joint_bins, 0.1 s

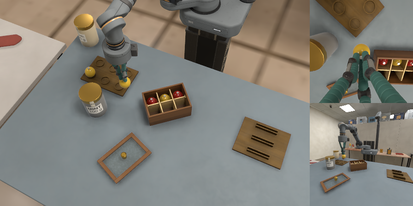R joints 52 -51 37 64 -29 94 -115, 594 -134 162, 0 0 -100, -100 7 0, 8. Torso joints 920. Base. Camera 1156 337 1142, -44 -27 -86, -44 90 -5

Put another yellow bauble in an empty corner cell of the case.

118 130 129 124 126 132 135 12 128 128 128 128
